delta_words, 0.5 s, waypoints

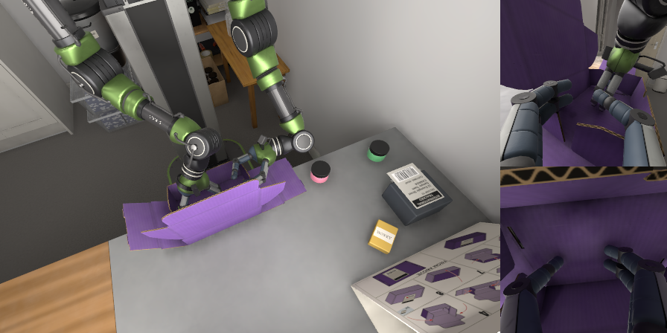R -198 731 348, 13 97 -21, 91 -4 41, 60, tips 0 -39 145, 12 38 146, -12 37 147. L -83 661 399, -60 -1 -80, -80 6 60, 30, tips 0 23 143, 12 -25 145, -12 -23 144. Base. Camera 753, -7 83 56, 100 8 0

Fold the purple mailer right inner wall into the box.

R up 8 tipaway 1 tipright 1 close 2t500501501i500498501m500501500 L right 4 down 2 near 4 ccw 3 tipleft 1 open 10t500505503i500499501m500495502 B500501500
